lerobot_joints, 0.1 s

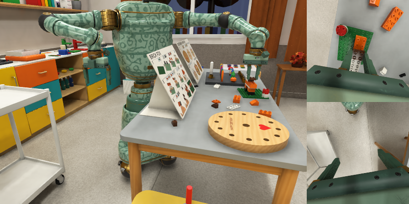R joints 111 91 -118 132 -129 92 -123, 334 -388 851, -1 0 -100, 68 74 0, 110. L joints 102 39 -113 56 -101 85 -47, 621 374 840, 0 0 -100, -61 -79 0, 31. Torso joints 263. Base. Camera 1338 -593 1110, -83 43 -35, 46 89 -1
{"right_j1.pos": 110.9, "right_j2.pos": 91.1, "right_j3.pos": -118.0, "right_j4.pos": 131.7, "right_j5.pos": -129.3, "right_j6.pos": 91.9, "right_j7.pos": -122.7, "right_grip.pos": 100, "left_j1.pos": 101.6, "left_j2.pos": 38.8, "left_j3.pos": -113.5, "left_j4.pos": 55.8, "left_j5.pos": -100.8, "left_j6.pos": 85.2, "left_j7.pos": -47.5, "left_grip.pos": 28, "t1.pos": 263.3, "forward.pos": 0.0, "left.pos": 0.0, "turn_left.pos": 0.0}

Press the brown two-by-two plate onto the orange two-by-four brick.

{"right_j1.pos": 110.9, "right_j2.pos": 91.1, "right_j3.pos": -118.1, "right_j4.pos": 131.7, "right_j5.pos": -129.2, "right_j6.pos": 91.9, "right_j7.pos": -122.7, "right_grip.pos": 100, "left_j1.pos": 100.6, "left_j2.pos": 38.6, "left_j3.pos": -113.3, "left_j4.pos": 55.4, "left_j5.pos": -100.7, "left_j6.pos": 84.2, "left_j7.pos": -47.2, "left_grip.pos": 0, "t1.pos": 263.4, "forward.pos": -0.1, "left.pos": 0.1, "turn_left.pos": 0.0}
